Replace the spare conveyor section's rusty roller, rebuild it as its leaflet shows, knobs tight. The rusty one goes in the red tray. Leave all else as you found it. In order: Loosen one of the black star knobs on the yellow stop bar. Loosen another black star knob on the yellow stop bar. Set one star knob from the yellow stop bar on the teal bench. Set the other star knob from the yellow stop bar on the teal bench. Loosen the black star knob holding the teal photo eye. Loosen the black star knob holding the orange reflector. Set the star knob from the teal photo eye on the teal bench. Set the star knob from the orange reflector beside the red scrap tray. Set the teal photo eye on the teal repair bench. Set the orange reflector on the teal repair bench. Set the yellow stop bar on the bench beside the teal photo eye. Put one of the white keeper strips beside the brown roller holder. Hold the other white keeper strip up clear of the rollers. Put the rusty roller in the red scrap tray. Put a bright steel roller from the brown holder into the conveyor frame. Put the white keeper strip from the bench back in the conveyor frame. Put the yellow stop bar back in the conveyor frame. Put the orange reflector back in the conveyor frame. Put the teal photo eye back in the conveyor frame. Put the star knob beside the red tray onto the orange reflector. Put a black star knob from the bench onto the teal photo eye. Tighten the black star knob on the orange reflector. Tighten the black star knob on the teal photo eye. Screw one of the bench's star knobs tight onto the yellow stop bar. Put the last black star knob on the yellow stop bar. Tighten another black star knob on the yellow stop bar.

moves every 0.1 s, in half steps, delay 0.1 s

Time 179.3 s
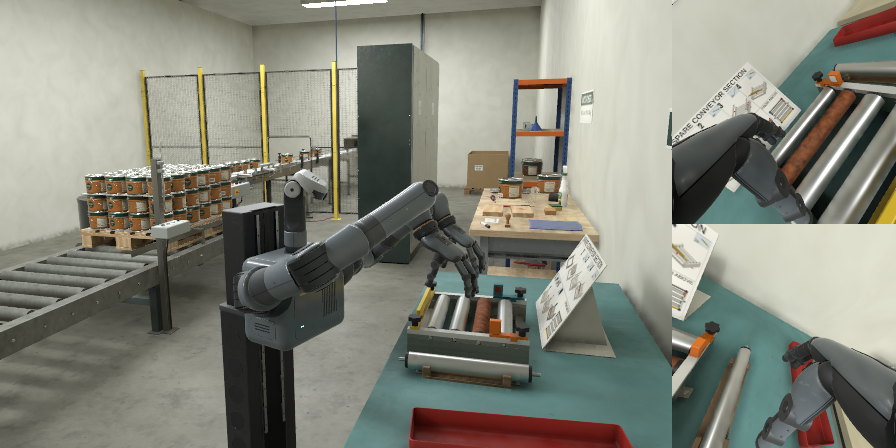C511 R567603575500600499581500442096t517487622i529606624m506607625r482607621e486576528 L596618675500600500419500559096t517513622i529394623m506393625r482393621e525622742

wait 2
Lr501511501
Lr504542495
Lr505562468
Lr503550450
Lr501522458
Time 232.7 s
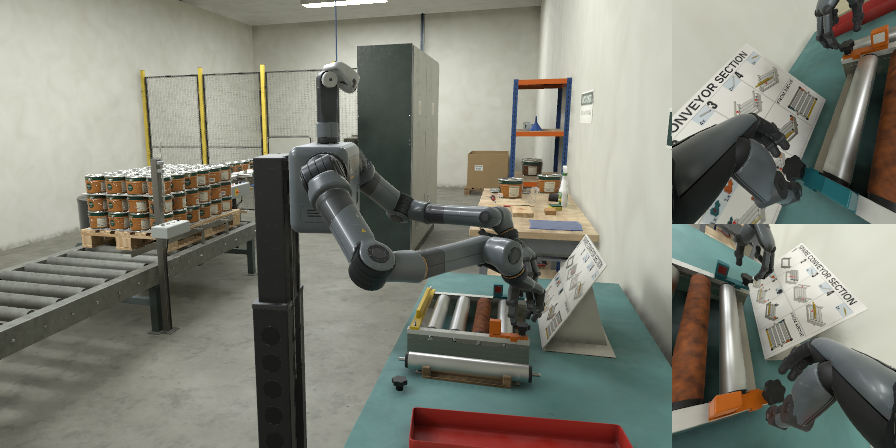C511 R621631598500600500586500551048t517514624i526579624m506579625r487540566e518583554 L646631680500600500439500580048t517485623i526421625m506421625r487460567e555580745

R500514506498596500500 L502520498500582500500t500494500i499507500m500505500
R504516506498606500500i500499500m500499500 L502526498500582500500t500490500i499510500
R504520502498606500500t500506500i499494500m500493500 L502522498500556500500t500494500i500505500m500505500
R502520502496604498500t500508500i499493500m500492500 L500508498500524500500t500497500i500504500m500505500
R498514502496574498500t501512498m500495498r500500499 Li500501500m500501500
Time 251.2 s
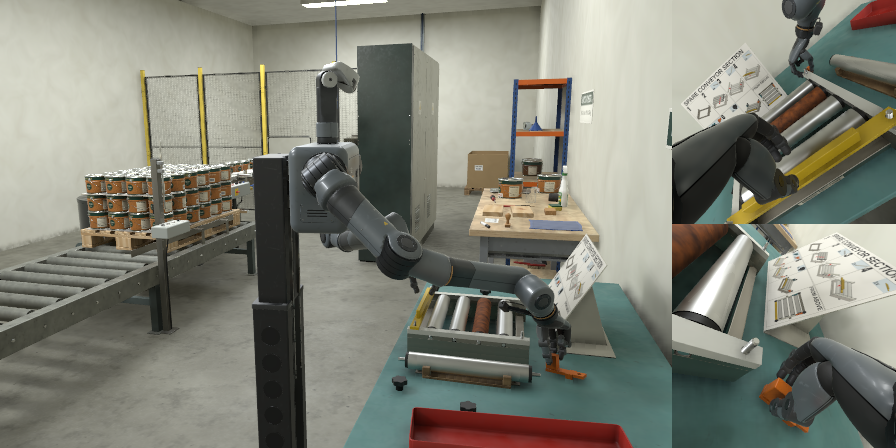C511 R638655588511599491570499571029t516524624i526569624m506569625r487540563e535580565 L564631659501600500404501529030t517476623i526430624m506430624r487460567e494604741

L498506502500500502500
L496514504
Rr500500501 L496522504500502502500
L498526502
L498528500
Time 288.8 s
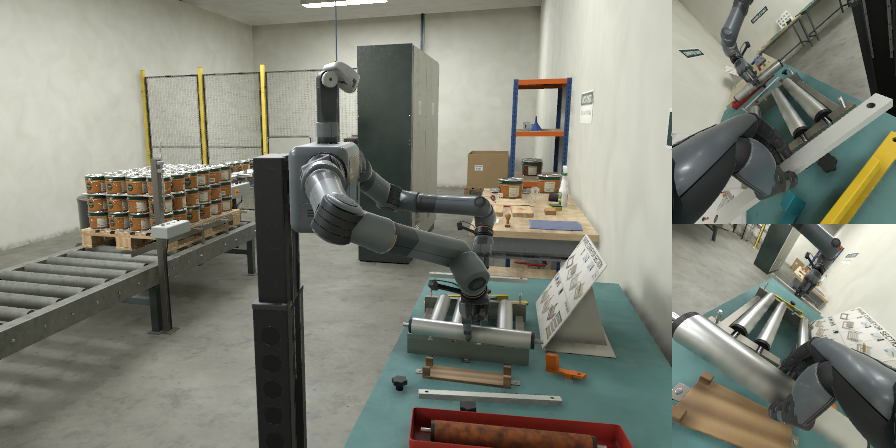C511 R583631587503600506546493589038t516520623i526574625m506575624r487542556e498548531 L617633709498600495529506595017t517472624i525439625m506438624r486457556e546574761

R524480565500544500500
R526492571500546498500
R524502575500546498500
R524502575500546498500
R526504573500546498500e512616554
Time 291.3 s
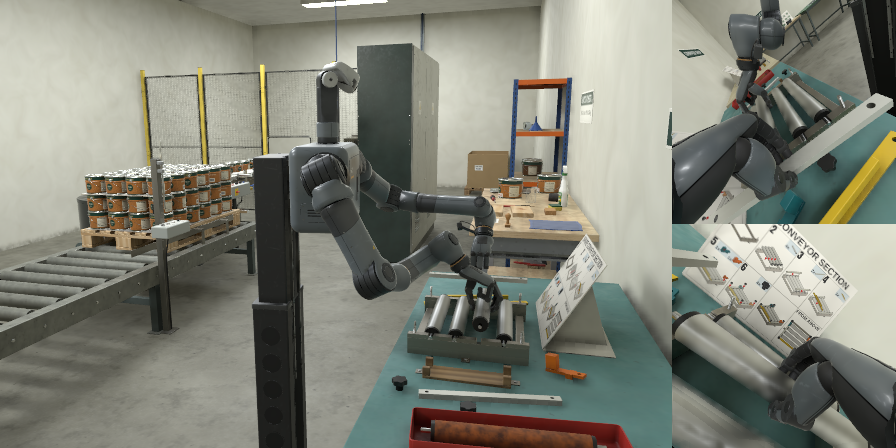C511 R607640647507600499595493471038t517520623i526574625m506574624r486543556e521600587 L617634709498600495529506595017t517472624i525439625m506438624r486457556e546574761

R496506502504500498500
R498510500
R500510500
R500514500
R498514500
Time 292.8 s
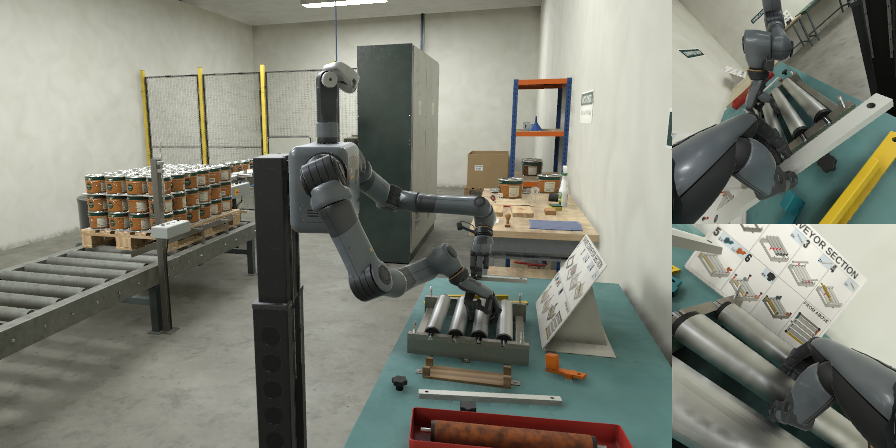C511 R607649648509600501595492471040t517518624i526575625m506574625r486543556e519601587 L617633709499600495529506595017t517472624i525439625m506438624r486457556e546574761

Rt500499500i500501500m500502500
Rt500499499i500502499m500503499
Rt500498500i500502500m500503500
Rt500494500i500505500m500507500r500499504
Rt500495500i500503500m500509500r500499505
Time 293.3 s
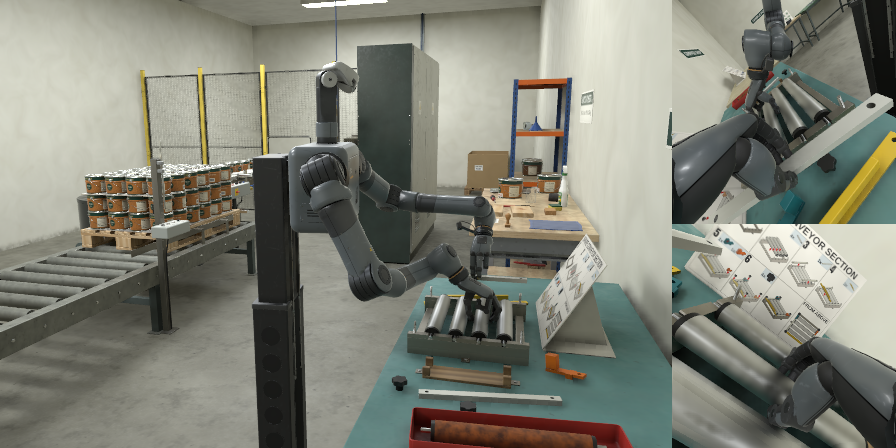C511 R607649648509600501595492471044t517516623i526578625m506576624r486543556e519601587 L617633709499600494529506595017t517472624i525439625m506438624r486457556e546574761

Rt500496500i500501500m500509500r500499505
Rt500498500i500498500m500509501r500499505
Rm500510501r500499505
Rt500499500i500499500r500499504
Rm500511501
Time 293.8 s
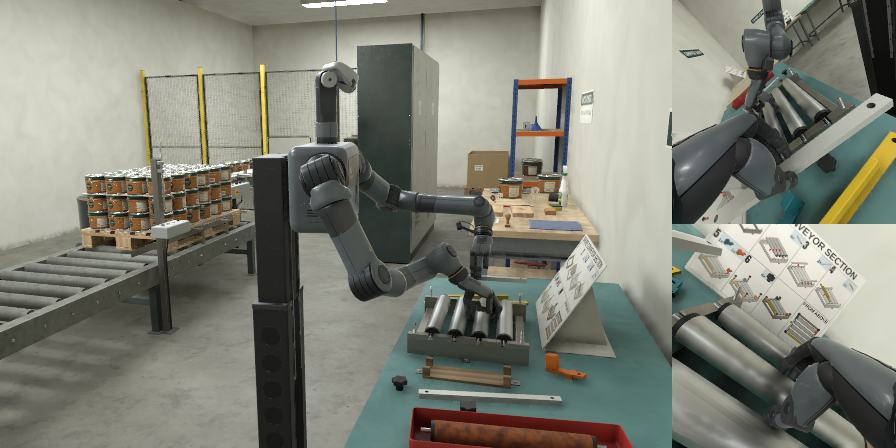C511 R606648648509600501595492471047t517515623i526578625m506579624r487541566e519601587 L617633709499600494529506595017t517472624i525439625m506438624r486457556e546574761

Rt501498500
Rm500511501
Rm500511501
R504506498m500511501
Rm500511501
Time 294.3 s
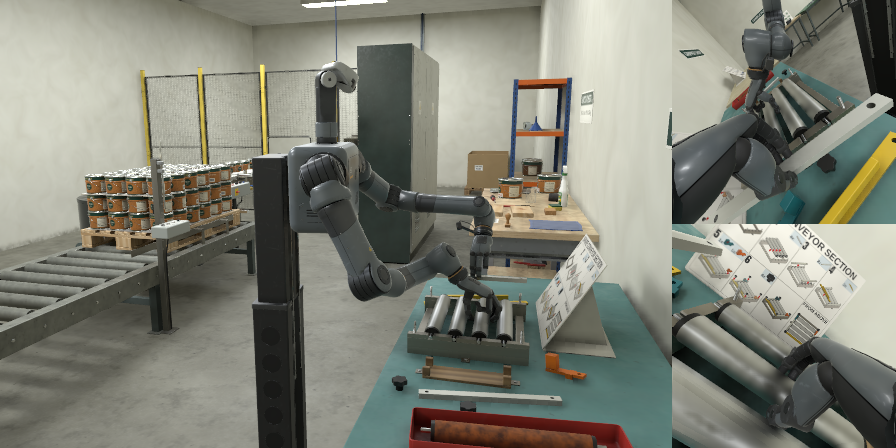C511 R606648648509600501595492471047t517515623i526578625m506580624r487540566e519601587 L617633709499600494529506595017t517472624i525439625m506438624r486457556e546574761

Rm500512501
hold
hold
hold
R504500498t500497501m500512501 L497492480
R504492498 L489486456
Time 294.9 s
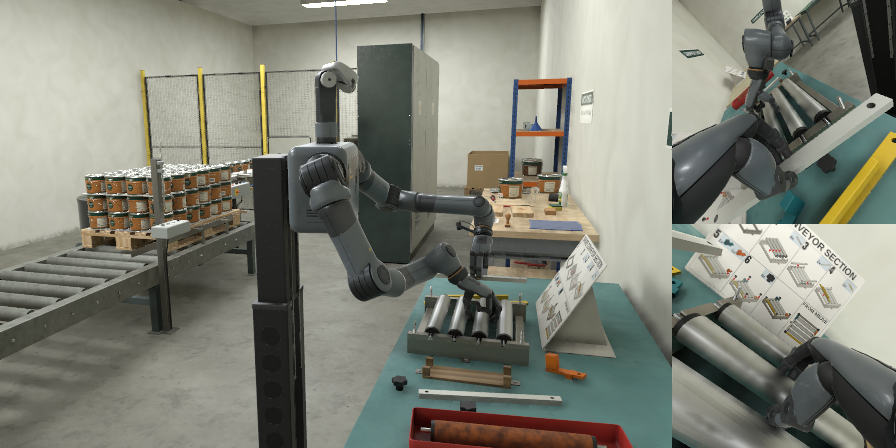C511 R606648648509600501595492471049t517515624i526578625m506582625r487540566e519601587 L616633707499600494529506595017t517472624i525439625m506438624r486457556e546574761

R502476494500498502500m500511500 L480486427
R500462484500494502500t500502500i500497500m500501500e503492476 L473488405
R495458464500482502500t500505499i500495500m500490499 L469492393
R488466440500470502500i500495500 L467496391
R481482415502458502500t500504500i500496500m500488500 L465498391500502500500
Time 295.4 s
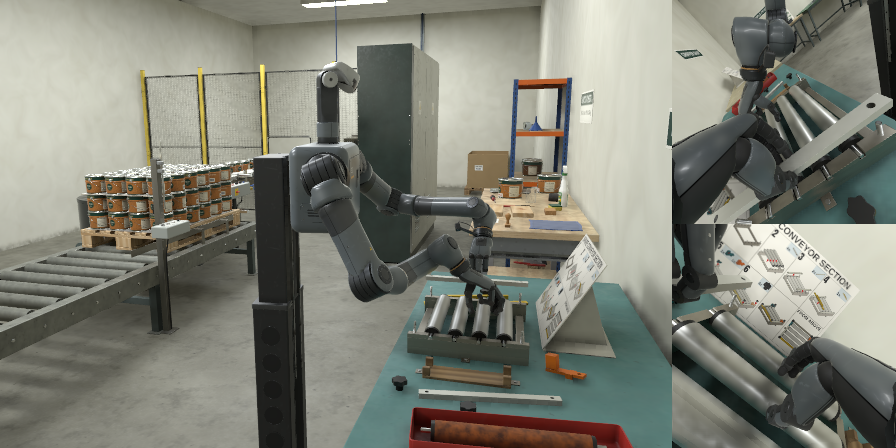C511 R606640641508600502598492483045t517517623i526574625m506582625r487540566e517599577 L609631683498600495529505595017t517472624i525439625m506438624r486457556e547578757

R479494399502450502500t500503500m500495500e454452377 L467496393
R479500393500446502500t500503500m500495500e456432375 L467498391
R481500391500446502500i500498499m500497499e461416385 L469498391
R481502393500448502500t501513498i499493499m500492498r500500498e467402397 L469498395
R481502393500448502500t500501500i500499500m500499500r500500501 L467498395
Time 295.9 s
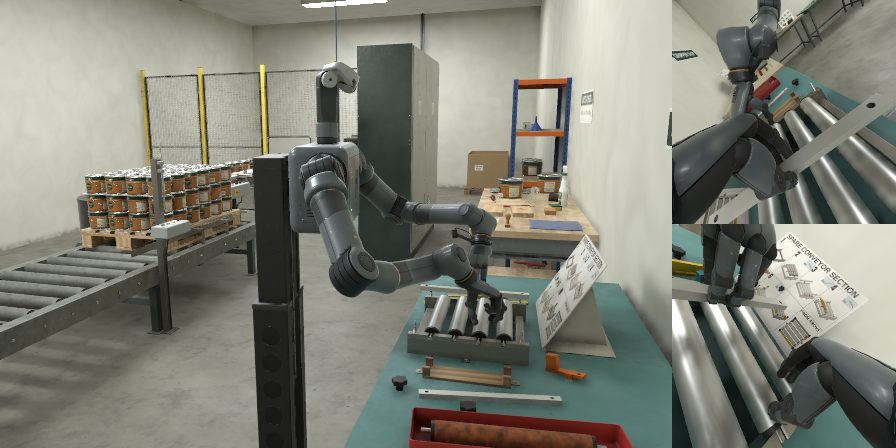C511 R600639616506600504596493526035t517521623i526571624m506574624r487540566e507586552 L601630657498600495530505595017t517472624i525439625m506438624r486457556e552583747

R479506393500446502500t500510498i500496499m500495499r500500499 L465498395
R481508395502448500500t499495501i500504501m500501501r500500501 L467498397
R485512406502458500500e525380463 L473498411
R490512422500466500500e529406481 L478500429
R492514430498470502500e520448493 L480500437
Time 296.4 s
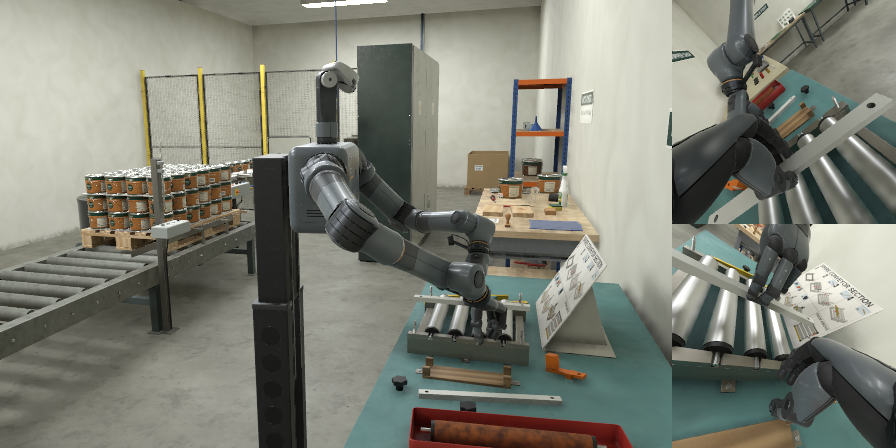C511 R594642589504600505573493568033t517522624i526571625m506571625r487540567e508551533 L592630629498600495530505595017t517472624i525439625m506438624r486457556e557587729

R488516436500466502500e506492500 L480500435
R486518432500462502500e490524502 L476498427
R482522425502458502500e490538506 L476502425500502500500
R479526413502454500500 L480510441
R481528409502450500500 L489516460
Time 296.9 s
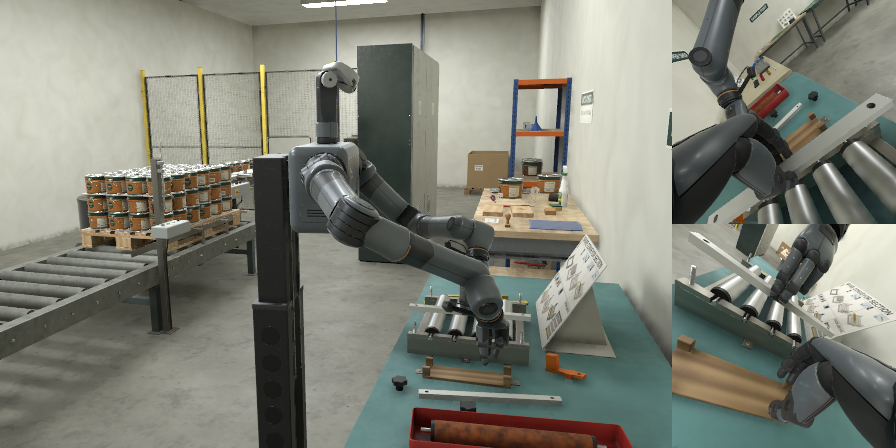C511 R590648568503600505545494589033t516522624i526572625m506572625r487540567e507555534 L587631611498600496531505595017t517472624i525439625m506438624r486457556e559588715

R481532415500452500500 L496516484
R484530426498458500500 L498508498
R488526446498470502500 L500506504
R493518468498482502500
R496510486
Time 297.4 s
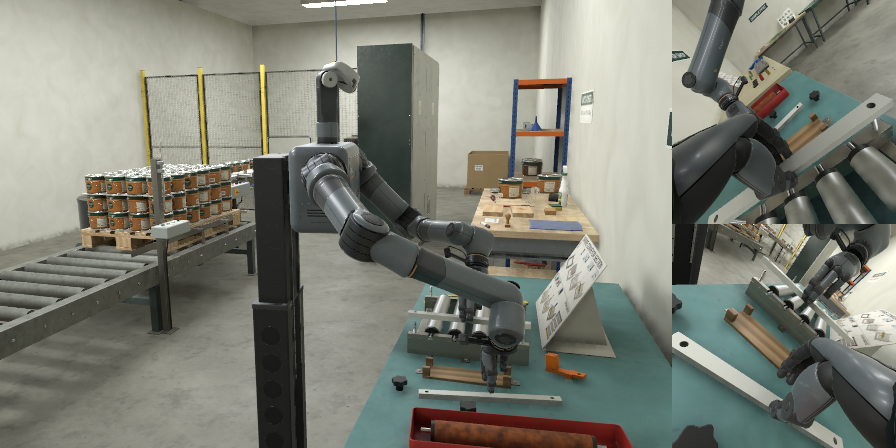C511 R587655551501600506514494599033t516522624i526572625m506572625r487540567e514563539 L586634609498600495531505595017t517472624i525439625m506438624r486457556e559588713

R498504494
hold
R498500502500500500500
R500500502 L500500500
R500506502 L500502500502498498500
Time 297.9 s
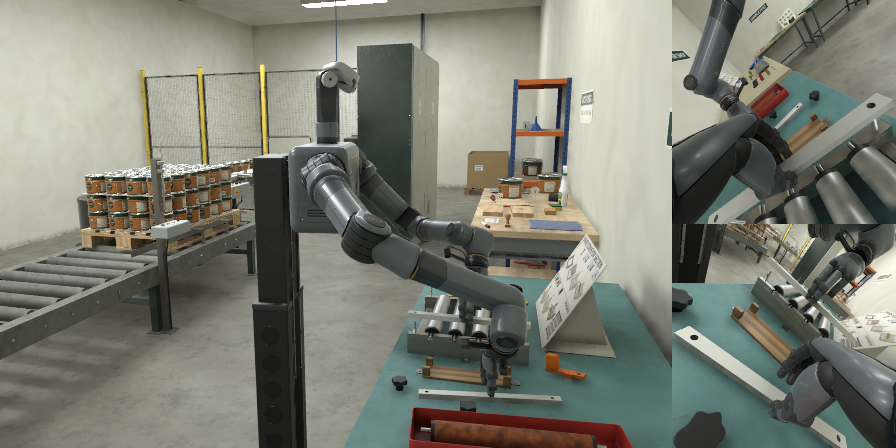C511 R586656550501600505513494599033t516522624i526572625m506572625r487540567e514563539 L586634609498600495531505595017t517472624i525439625m506438624r486457556e559588713

R498512502 L498506500
R496520502498498502500 L498510500502498500500
R498526502t500505500i500495500m500496500 L498512500502498500500
R500524502t500506500i499493500m500495500e514508510 L500514500
R500516502t500506500i499493500m500495500 L500516500
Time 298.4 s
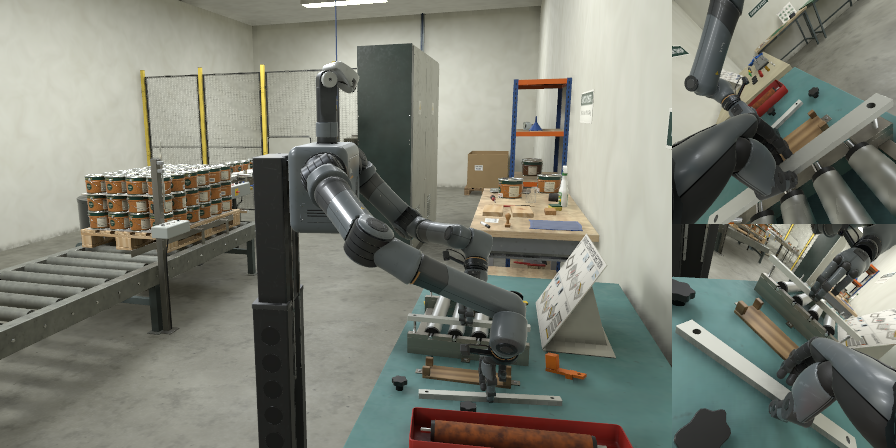C511 R586661551500600505512495599026t516525624i525568625m506569625r487540567e516566541 L586637609499600497529503596017t517472624i525439625m506438624r486457556e558589713

R500506500t500505500i499494500m500495500 L500512500
Rt500504500i500496499m500495500 L498508500
Rt501508498i500494498m500497499
Rt503522493i499488496m500491496r500500497 L500502500
Rt504533486i499482494m500486493 Lt502482495i500510496m500506498
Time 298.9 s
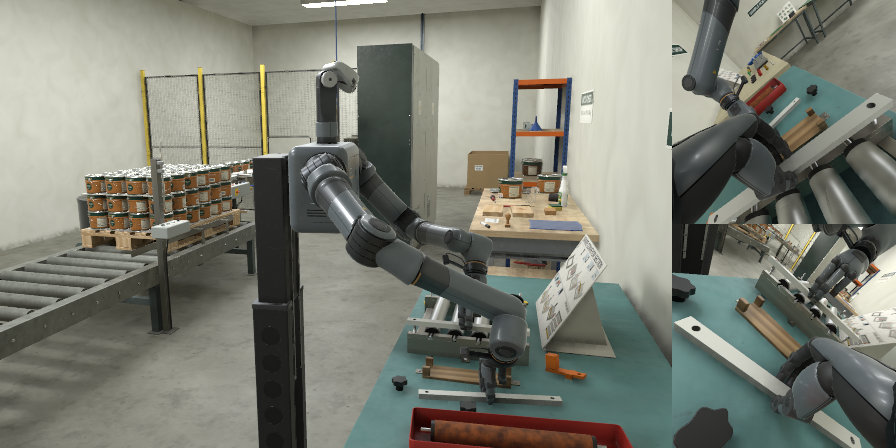C511 R586662551500600505512495599018t516529624i525563625m506564625r487540566e517566542 L586639609499600497529503596017t517472624i525439625m506438624r486457556e558589712

Rt504529488i499484494m500488494r500500497
Rt504528489i499483494m500487494r500500497
Rt504526490m500488495r500500497 L500502498t502481494m500507497
Rt504524491i499485495m500489495r500500497 L500506498t503480494i499511496m500508497
Rt503522492i499486495m500490496r500500497 L502514498
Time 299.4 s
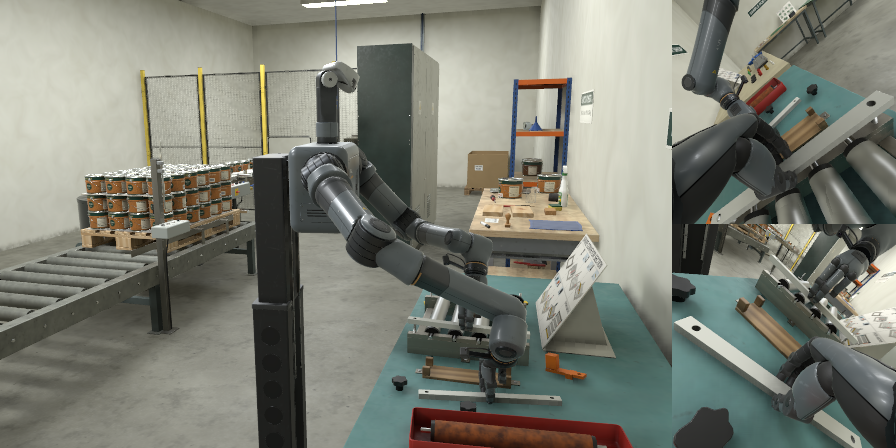C511 R586662551500600505512495599016t516530623i525563625m506563624r487540561e517566542 L586640609499600497529503596017t517471624i525438624m506438624r486457556e558589712

Rt503520494i499487497m500491497 L502520500t503479493i499512496
Rt503518494i499488496m500492497r500501498 L500522500500502500500
Ri499488496r500501498 L500520500
Rt502515496i499490497m500494498 L500516500
Rt502514496i499491497r500501499 L500510500t502486496i500508497m500506498
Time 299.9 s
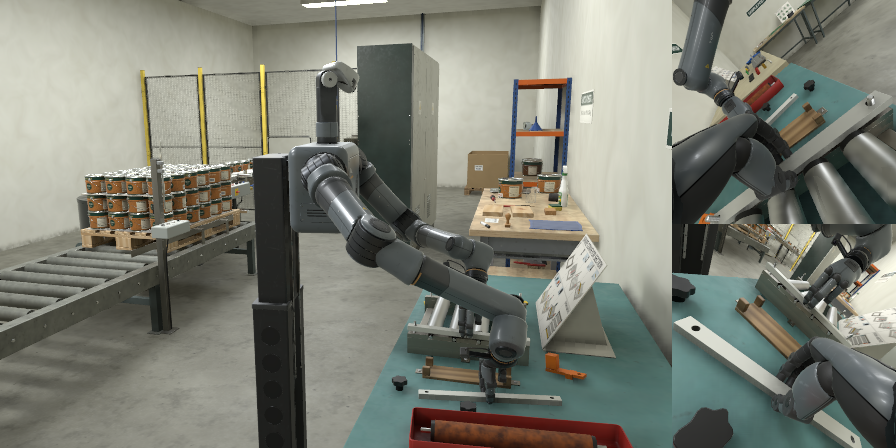C511 R586662551500600505512495599017t516530623i525562625m506563624r487541557e517566542 L586645609499600497530503595017t517471623i525438624m506438625r486457556e557590711

Rt502516496i499490497 Lt500496499i500503499m500502499
Rr500501499 Lt500501500i500499500m500499500
Lt500501500i500499500m500498500
Lt500501500i500498500m500498500
Rt502515495 Lt500502500i500498500m500498500
Rt502514496i499491497 Lt500506500i501493500m500493500r500501502
Rt502513496m500495498 Lt500505500r500501505
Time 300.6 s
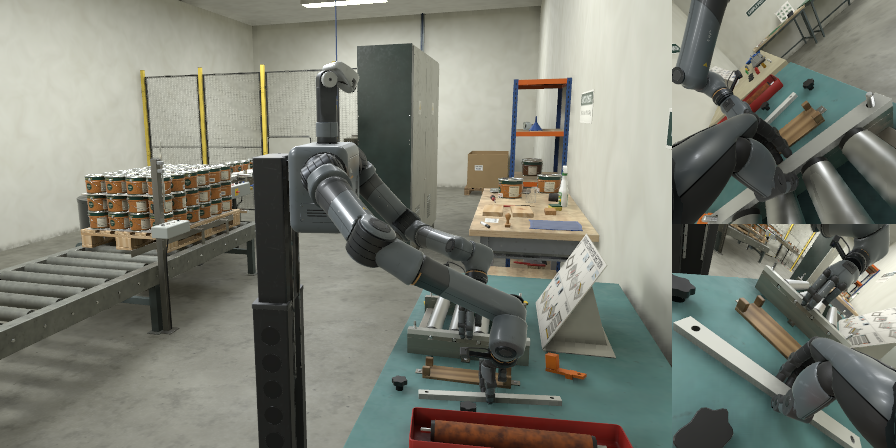C511 R586662551500600505512495599017t516529623i525563625m506563624r486543556e517566542 L586646609499600497530503595026t517476624i525434624m506434625r487458557e557590711

Rt502514496m500494498 Lt500502500r500502508
Rt503516495i499490497m500494497
Rt503518495i499489497m500493497 Lr500501505
hold
Rt503519494i499488496m500492497
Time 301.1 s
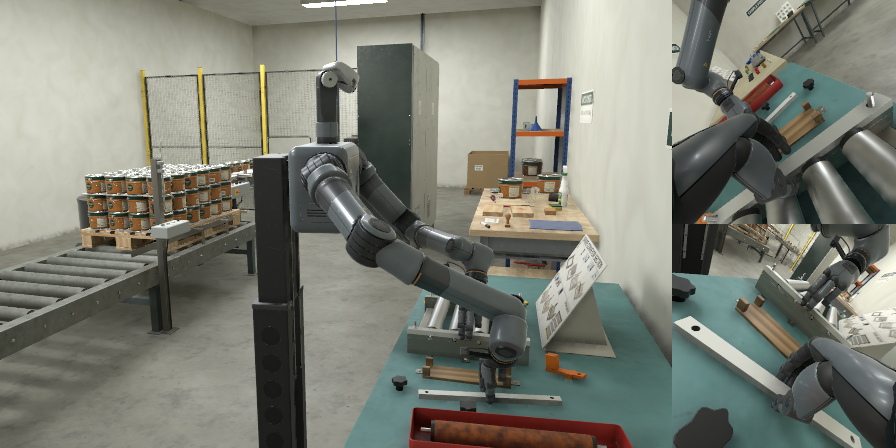C511 R586662551500600505512495599017t516529623i525562625m506563624r486543556e517566542 L586646609499600497530503595032t517478624i526429624m506429625r487460566e557590711

Rt503518494
hold
Rt503517495i499489497m500493498
Lr500500501
R500498500 L500496502
R500488502 L500480504
R500472506t502516495i499490496m500494497 L504466512500498500500t500499500
R502446516t502514496i499491497 L511462536t500495499i500502500m500502499r500500499
R505426532500502500500t502513496m500495497 L518468565502496500500t500499500i500499500m500501500r500499500
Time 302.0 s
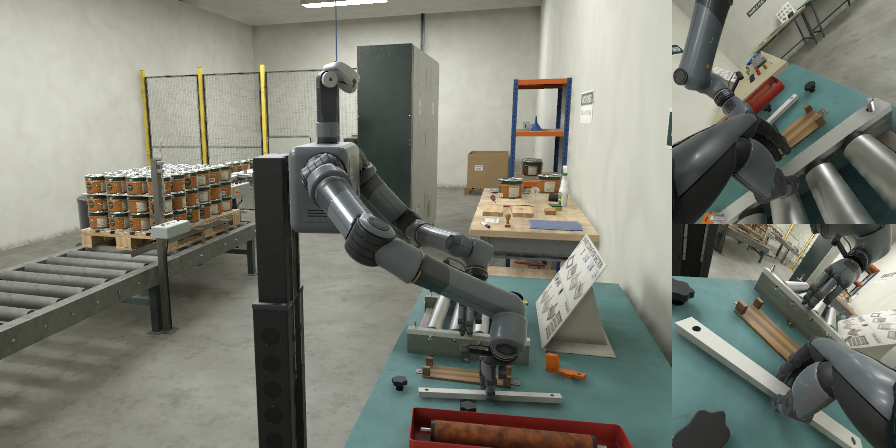C511 R586658552500600505512495599017t517529623i525562625m506563624r486543556e514562539 L587641610499600497530503595032t517477624i526429624m506429625r487460567e557589715

R508424554t502516496 L525482589502494500500i500501500
R510434574500502500500t503519495i499489497m500494498 L529494605500492500500
R515446590502504502500t503521493i499488496m500492497e498468490 L531500609500492500500
R519454597502504502500 L533502607502492500500r500501500
R519458599500504500500t503519494m500492497 L533502605502494500500i500499500
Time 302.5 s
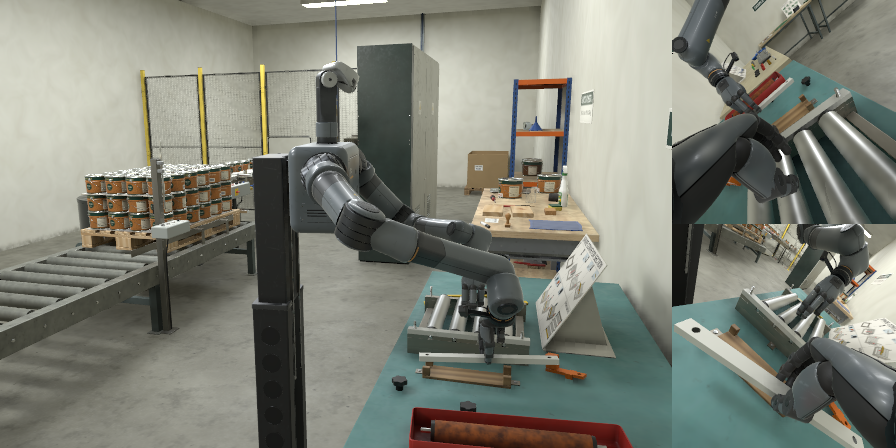C511 R589640570500600505515495599017t517530623i525563625m506563624r486543556e512554535 L594637636500600497524503597030t517476624i526431624m506430625r487459567e553588735

R517460600t502517495i499489496m500493497 L531500607502494502500
R515464602500504500500t502516495 L531500607502492502500
R517470606i499490497m500494498 L531502607500492500500
R519480607502504500500e537506517 L531502607500492500500
R519490607500504500500t503517495i499489497 L531502607502492500500
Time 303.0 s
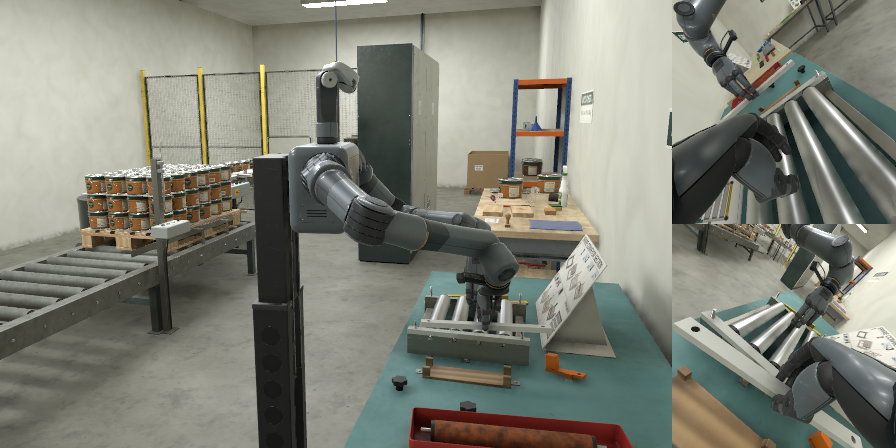C511 R594631594500600505518495598017t516529623i525562625m506563624r486543556e516553537 L602638662500600498518502598030t517476624i526430624m506430625r487460567e548584749

R519496607500504498500 L531502607502492500500
R517500610500504498500 L531502607502494502500
R519500609500504498500 L531502607502494502500
R519500609500504500500t502516496i499490497 L531506605502492500500
R519500607500504500500e554518550 L531516603500492500500
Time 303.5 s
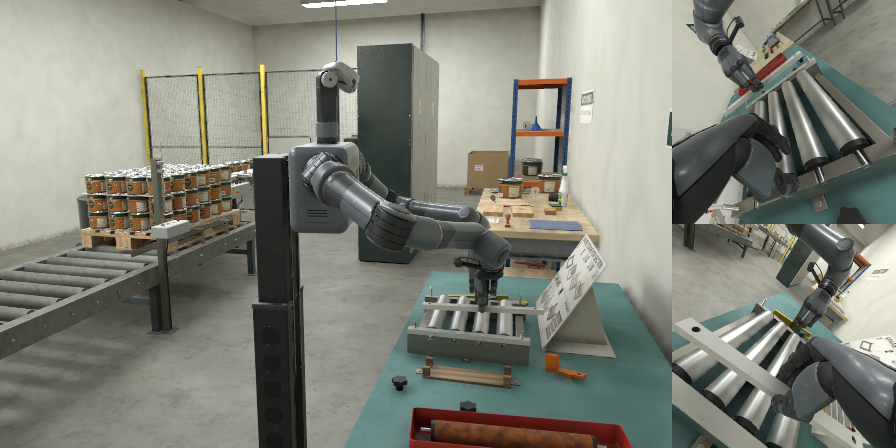C511 R600630627500600505522495597017t517530623i525563625m506563624r486543556e532560548 L611638693500600499510501599030t517476624i526430624m506430625r487460567e542577762

R519498607500504498500t502515496 L529528601500494500500
R519498609500504498500t502514496i499491497m500495498 L527540597502494500500
R519500609500504498500t502512496m500496498 L525544587502494500500
R519500607500504498500t502511497i499492498 L518536563502494500500
R519498607500504498500 L511524542
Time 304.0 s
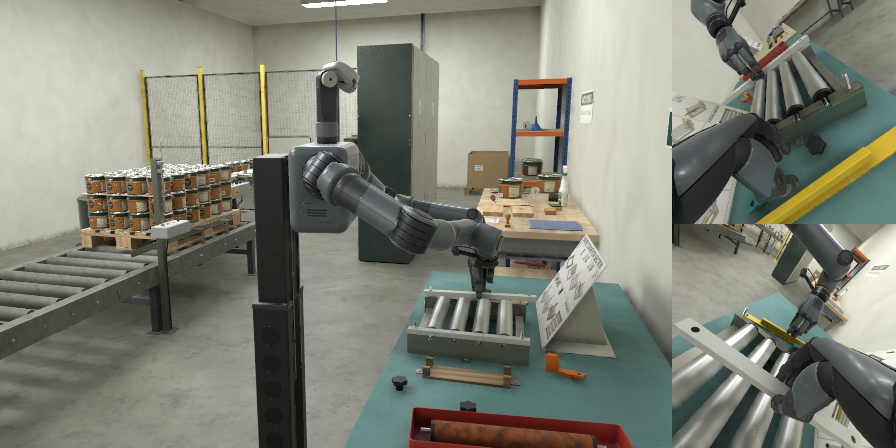C511 R604630654500600505525495597017t516529624i525562625m506563624r486543556e543564562 L618646717500600499505501600030t517476624i526430624m506430625r487460567e541576763

R519500607500504498500t502516495i499490497m500495498 L505512520
R519500607500504498500t502518495m500494498e535508587
R517502600500504498500e529504585
R515506586e520504577
R512512558502502498500t503516495e510506556 Le504494502
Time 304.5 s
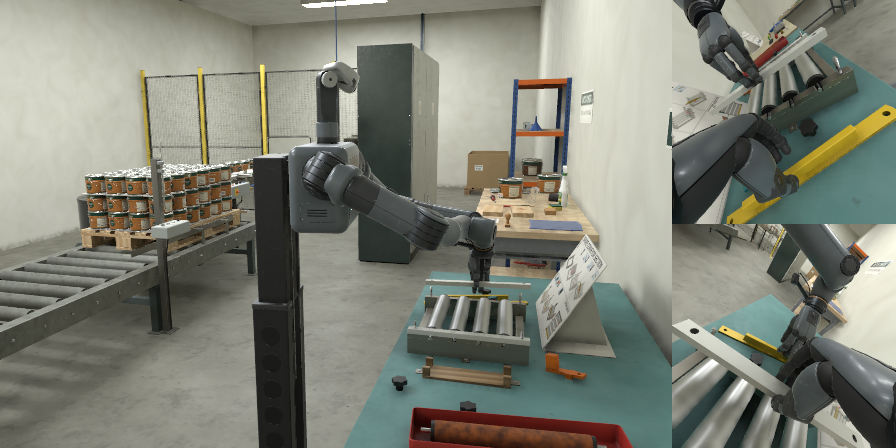C511 R610630685501600505529495596017t516529623i525562625m506563624r486543556e555568589 L620649722500600500503500600030t517476624i526430624m506430625r487460567e541576763

R507514532
R504512510500502498500t503515496m500495498
R500510500t502514496i499491497
R500506498
L500500500
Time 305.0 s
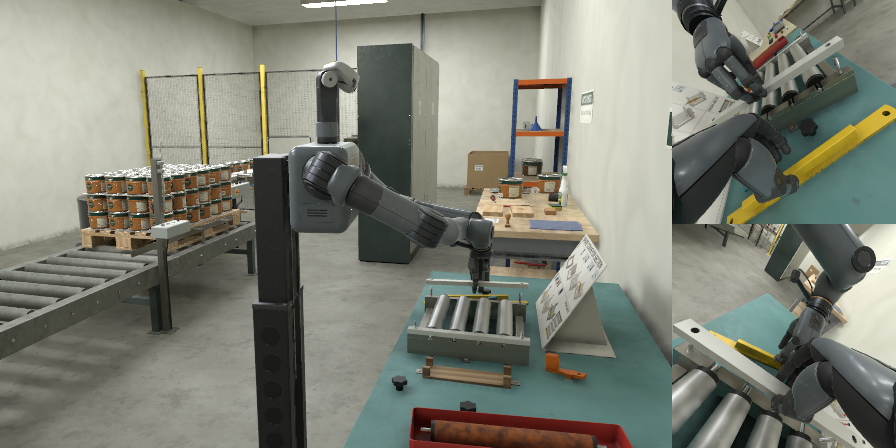C511 R611633691501600505530495595017t517529623i525562625m506563624r486543556e555569594 L620649722500600500503500600030t517476624i526430624m506430625r487460567e542576763

hold
hold
Rt502515496i499490497
hold
L500500500
R498502500502500500500 L500506500
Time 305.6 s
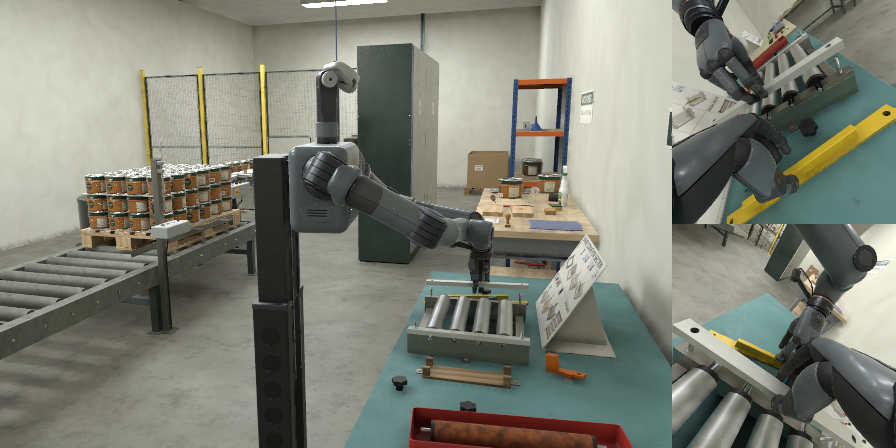C511 R611634691501600505530495595017t516529624i525562625m506563624r486543556e555569594 L620649722500600500503500600030t517476624i526430624m506430625r487460567e542576763

R498504502504500502500 L500516500
R498506502504500502500 L500528498
R498508504504500502500 L500534498t500497500i500503500m500503500
R498510502 L498530500t500491500i499508500m500509500
R498512500502500502500 L498518500t500488500i499511500m500512500
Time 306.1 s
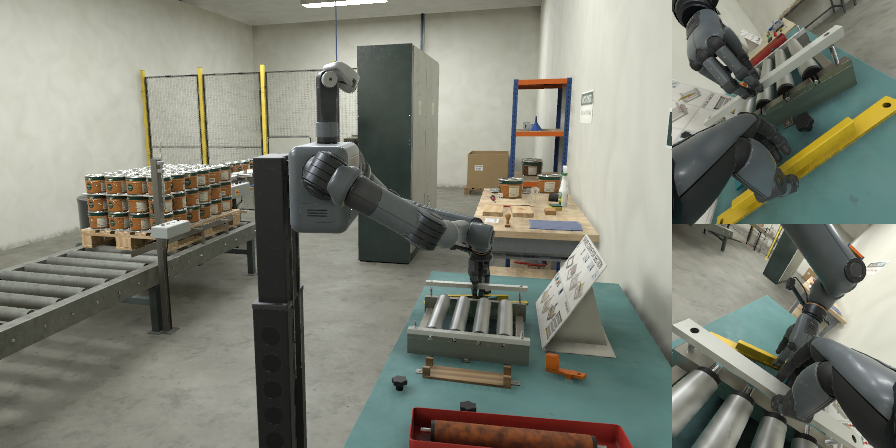C511 R611635692500600508530492595017t516529624i525562625m506563624r486543556e554570594 L620656722500600500503500600027t517475624i526431624m506432625r487460567e543578760

R498514500 L498508500t500496499i500502500m500502499
R498514500 L500502500t501484495i499507498m500507497r500499498
R500510500 Lt503473488i499513495m500512493r500500497
R500506500 Lt505465482i498519492m500519491r500500497
R500504500 Lr500500497
